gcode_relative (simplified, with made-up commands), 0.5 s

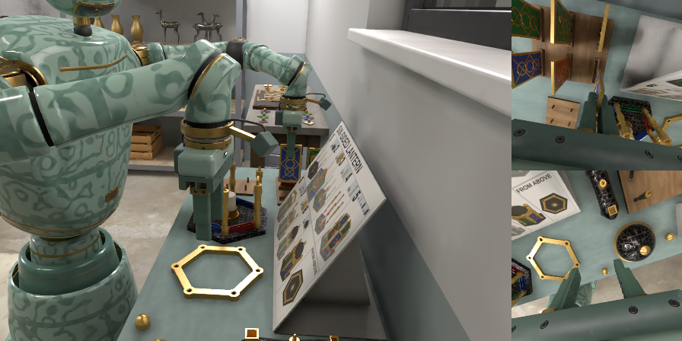R 539 -333 222, 1 0 -100, 3 -100 0, 52. L 589 192 154, 1 0 -100, 12 -99 0, 4. Base. Camera 709 -824 516, -19 91 -38, 98 22 3

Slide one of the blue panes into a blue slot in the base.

T2 G91 G1 X-50.3 Y-36.2 Z93.8 A0.1 B-0.2 C-15.0 S0.0
